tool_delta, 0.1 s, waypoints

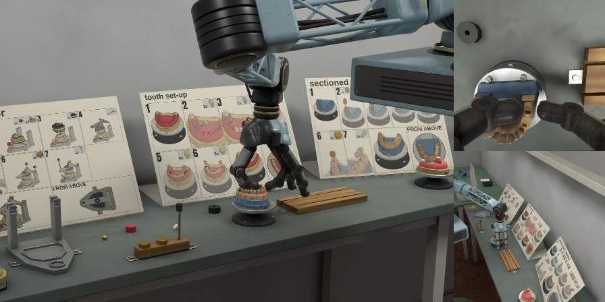R 87 532 1720, -4 100 -2, 91 4 41, 16, tips 0 -21 157, 30 98 174, 0 18 160, -30 100 174. Camera 600, 0 25 97, 100 -1 0

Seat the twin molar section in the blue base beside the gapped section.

R499499491500500501505t500495501i500508496m500503500r500507496
